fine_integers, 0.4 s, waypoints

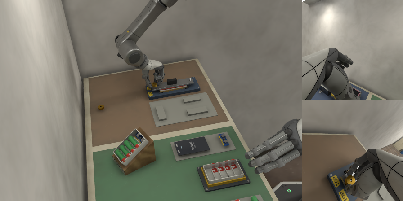R 326 -684 50, 0 0 -100, -100 -1 0, 19, tips 15 31 134, 26 66 135, 6 65 135, -11 43 66. L 611 68 340, 53 -61 -59, -85 -35 -40, 104, tips 9 10 133, 25 -112 135, 7 -113 135, -11 -113 131. Base. Camera 1149 425 944, -48 -66 -58, -76 64 -10
32552,-68386,4974,22237,-22124,19,1859,1529,3052,13385,2634,6579,13506,595,6481,13484,-1064,4339,6582,61093,6768,34017,20640,-16993,13432,10370,877,987,13310,2490,-11247,13484,652,-11255,13531,-1135,-11317,13131,0,0,0

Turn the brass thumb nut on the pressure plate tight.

32608,-68230,5020,9735,-29847,4,387,1529,4552,12985,2458,5700,13189,629,5745,13188,-1064,4452,6191,61067,6782,34028,20650,-17006,13423,10370,877,986,13311,2493,-11248,13484,652,-11251,13532,-1135,-11317,13131,-2,13,2
